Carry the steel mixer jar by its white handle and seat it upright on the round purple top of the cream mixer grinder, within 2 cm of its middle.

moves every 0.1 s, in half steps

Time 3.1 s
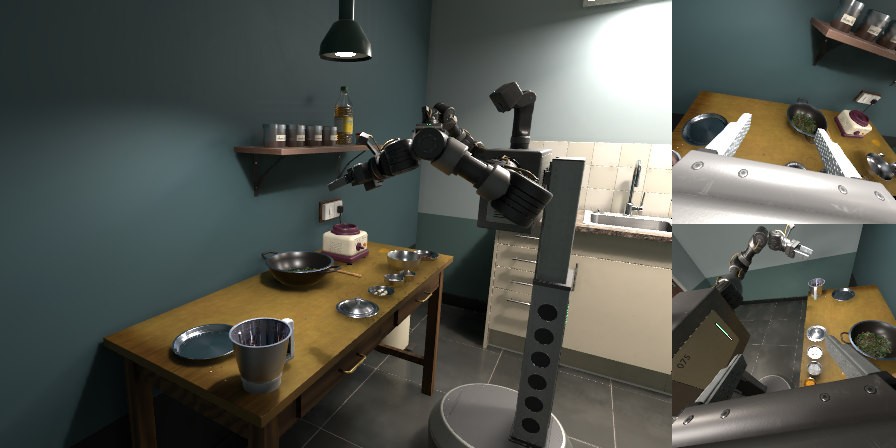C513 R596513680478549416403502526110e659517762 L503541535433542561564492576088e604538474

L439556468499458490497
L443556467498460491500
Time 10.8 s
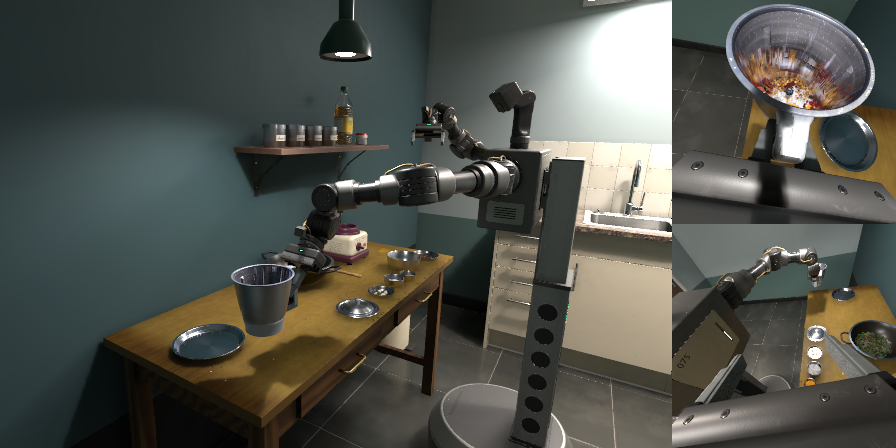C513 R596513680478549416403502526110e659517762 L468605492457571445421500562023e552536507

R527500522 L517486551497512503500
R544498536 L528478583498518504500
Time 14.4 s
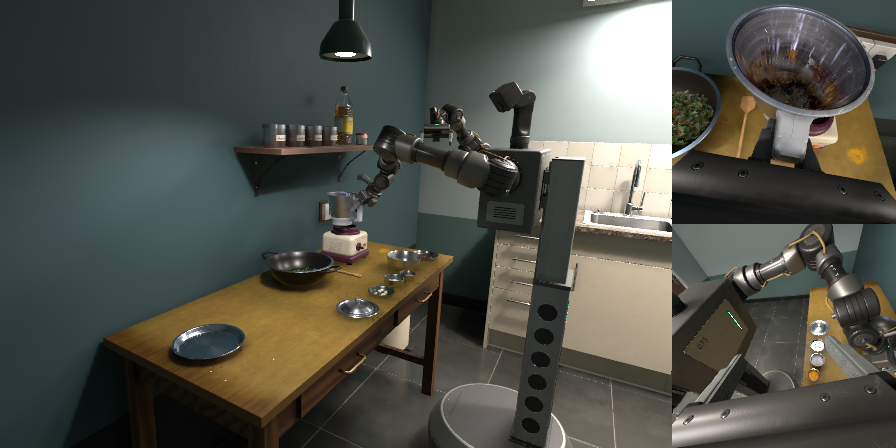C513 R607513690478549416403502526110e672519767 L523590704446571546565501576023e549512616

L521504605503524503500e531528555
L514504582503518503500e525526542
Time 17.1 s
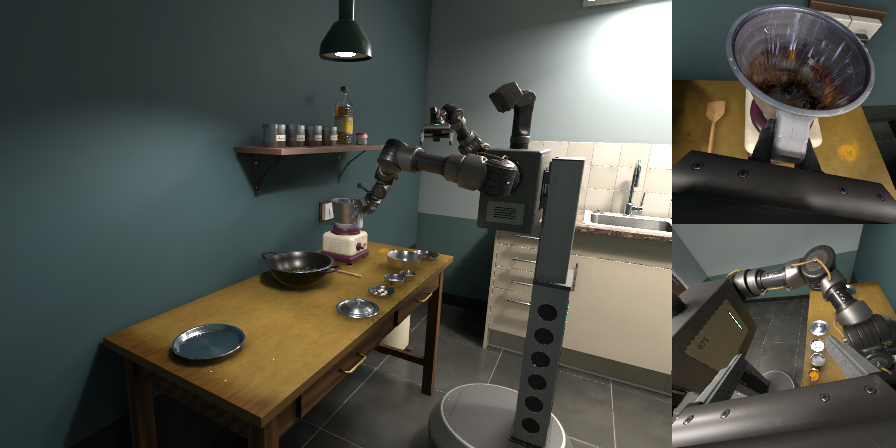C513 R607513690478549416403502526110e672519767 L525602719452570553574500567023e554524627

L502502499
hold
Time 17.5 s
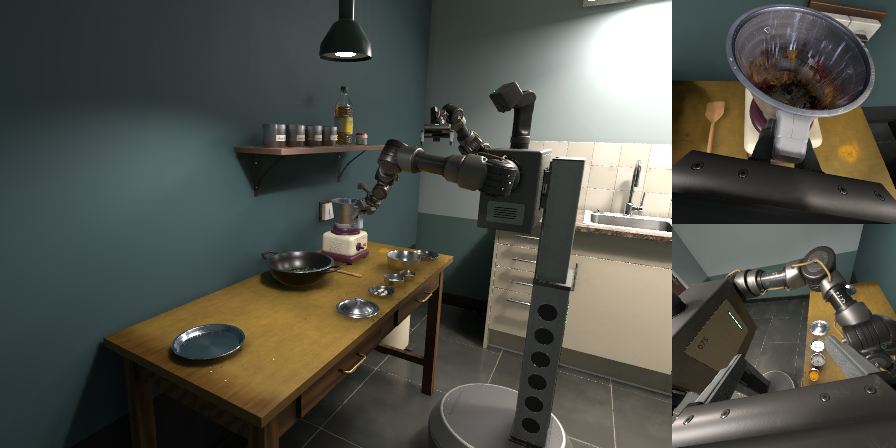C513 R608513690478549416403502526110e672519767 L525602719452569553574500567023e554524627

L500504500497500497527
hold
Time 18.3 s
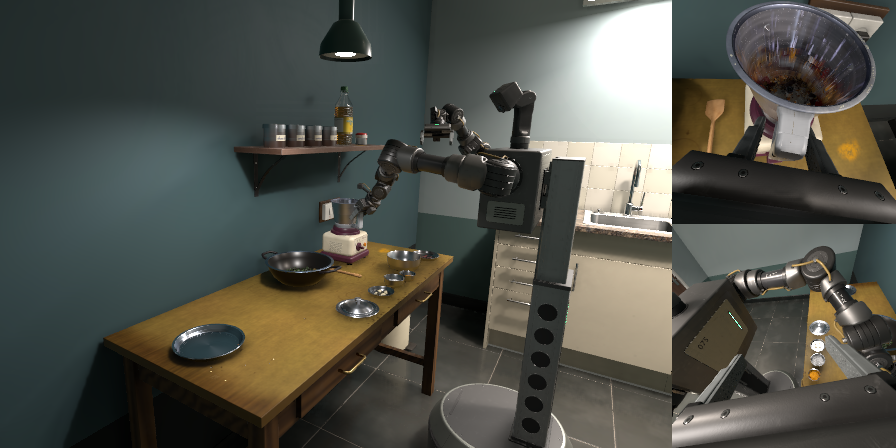C513 R608513690478549416403502526110e672519767 L526602719453571552574500567050e554524627

L522464473
L530454467
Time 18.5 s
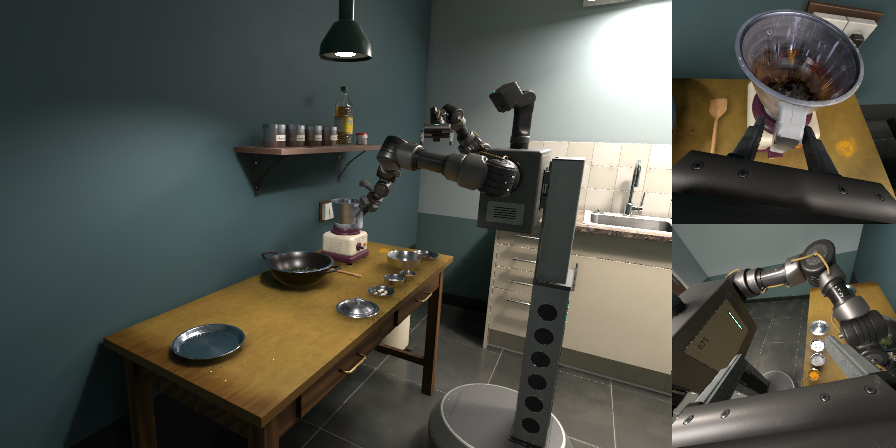C513 R608513690478549416403502526110e672519767 L528598716453571553574500567050e553521625

L534450463
L536448462
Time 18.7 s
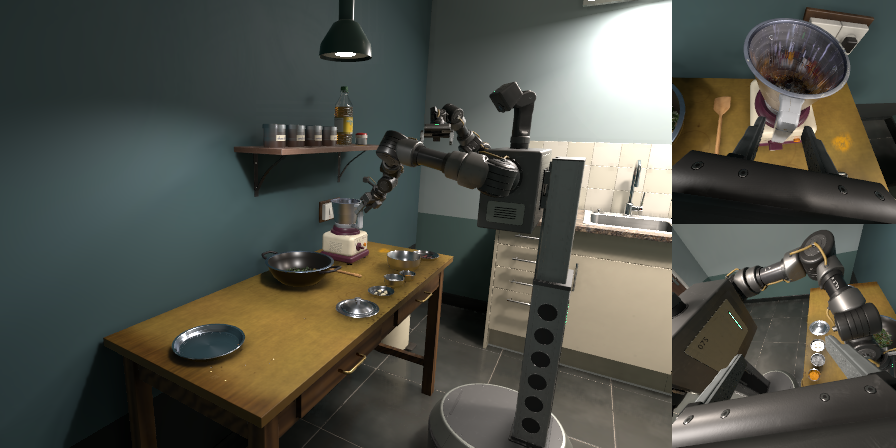C513 R608513690478549416403502526110e672519767 L531594713453571553574500567050e552516622

L536450459
L538454458
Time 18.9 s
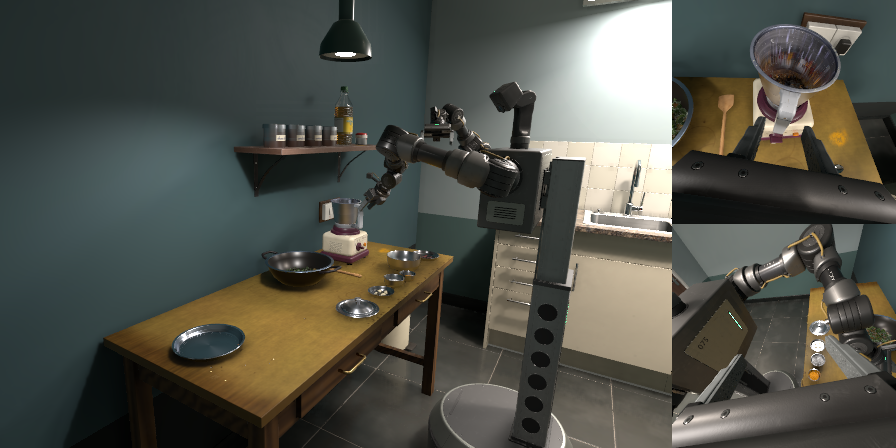C513 R608513690478549416403502526110e672519767 L536588708452570553574500567050e552511620

L542458451e501450476
L549466443e505450478
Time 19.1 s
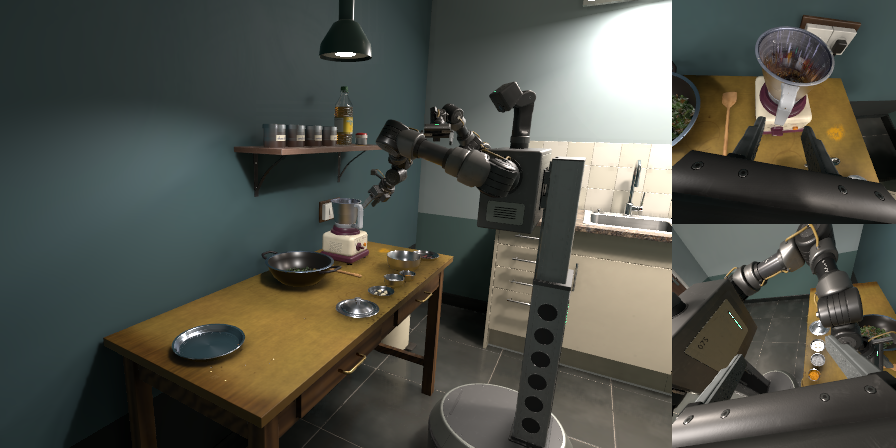C513 R607513690478549416403502526110e672519767 L540584703453570553574500567050e551507617

L549474446
L539482456
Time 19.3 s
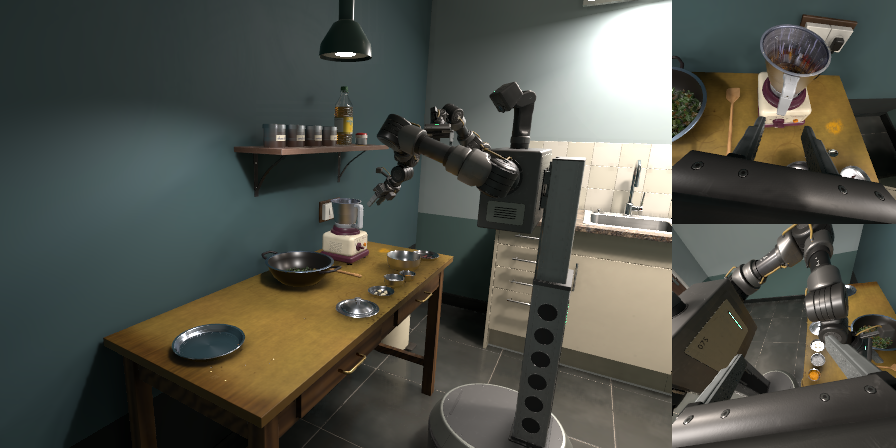C513 R608513690478549416403502526110e672519767 L544582699452570553574500567050e552502615

L523490475
hold
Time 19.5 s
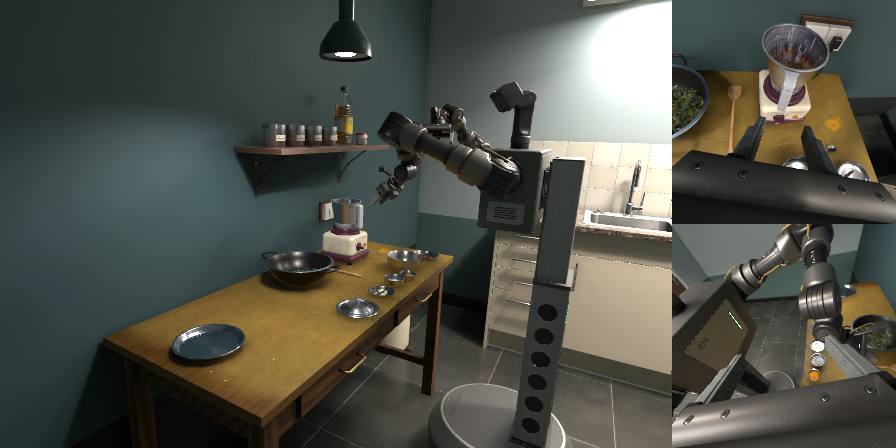C513 R608513690478549416403502526110e672519767 L547580696452570553574500567050e552500614

hold
hold
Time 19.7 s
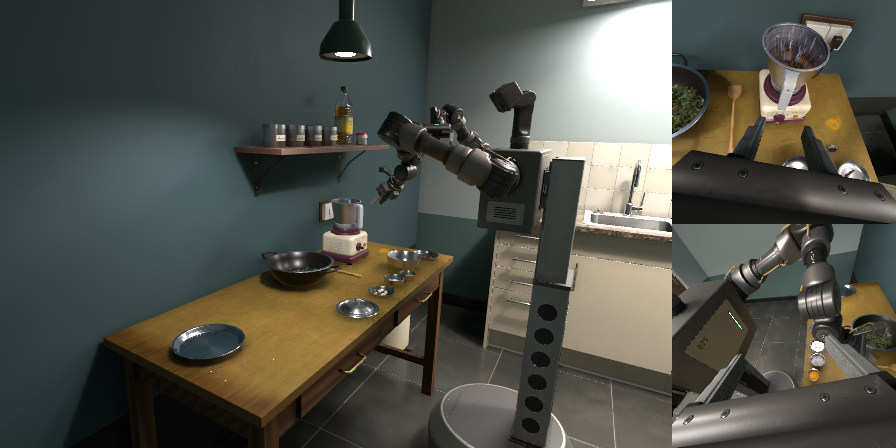C513 R608513690478549416403502526110e672519767 L547581696453571553574500567050e552500614

hold
L502500499
hold
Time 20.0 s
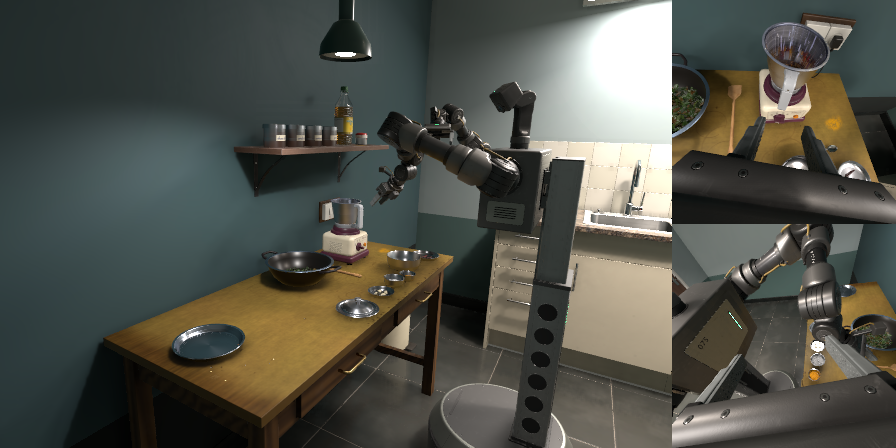C513 R608513690478549416403502526110e672519767 L547581696453571553574500567050e552500614

hold
hold
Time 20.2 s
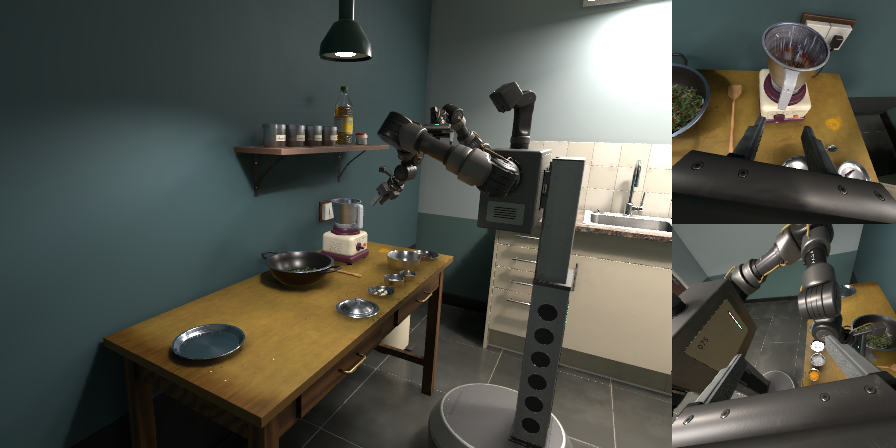C513 R608513690478549416403502526110e672519767 L547581696453571552574500567050e552500614

hold
hold
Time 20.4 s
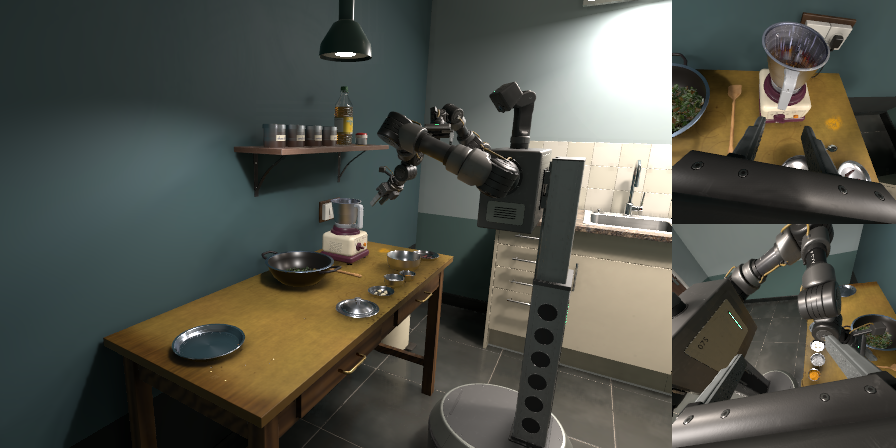C513 R608513690478549416403502526110e672519767 L547581696453571552574500567050e552500614

hold
hold
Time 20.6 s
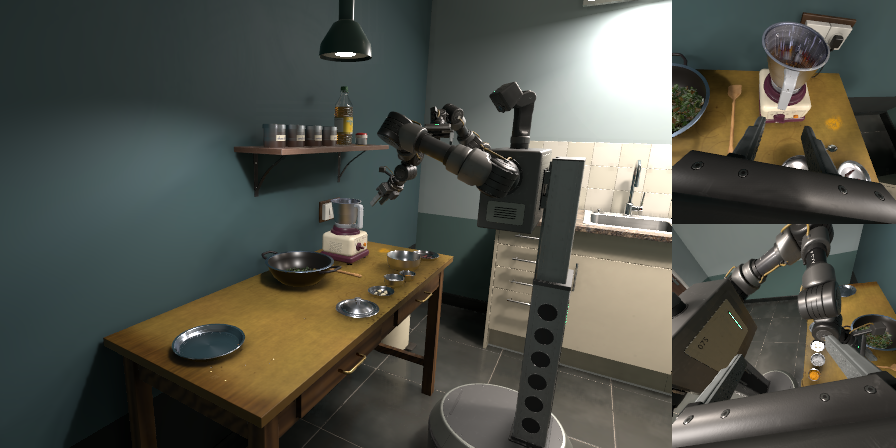C513 R608513690478549416403502526110e672519767 L547581696453571552574500567050e552500614

hold
hold
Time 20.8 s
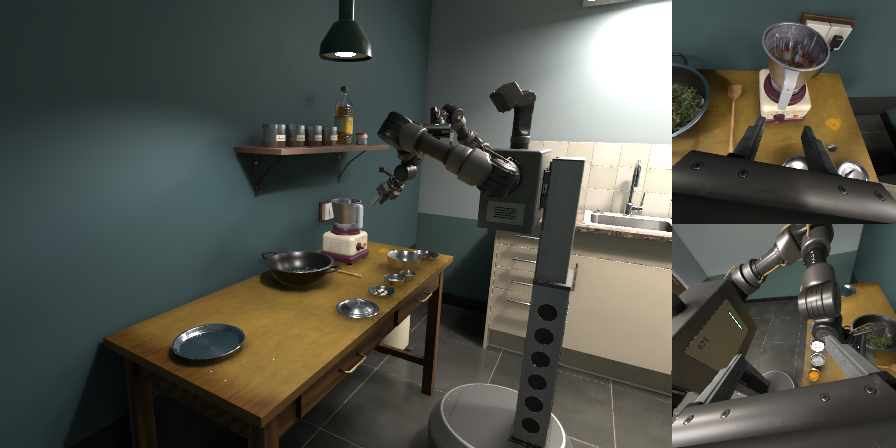C513 R608513690478549416403502526110e672519767 L547581696453571552574500567050e552500614

done
